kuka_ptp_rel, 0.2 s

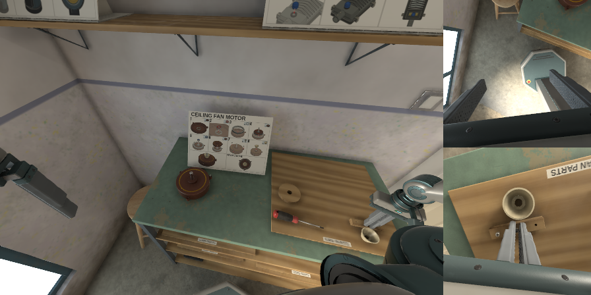R joints 65 107 -112 110 -100 44 -124, 208 -669 902, 0 0 -100, 77 63 0, 8. L joints 102 61 -69 141 -61 104 -96, 357 282 1277, 0 0 -100, 0 -100 0, 128. Torso joints 863. Base. Camera 131 -25 1591, 68 -21 -70, -29 -96 0

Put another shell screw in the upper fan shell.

R: PTP_REL {A1 0.11, A2 0.76, A3 1.36, A4 0.99, A5 0.26, A6 1.55, A7 0.97}
R: GRIP(0.0)
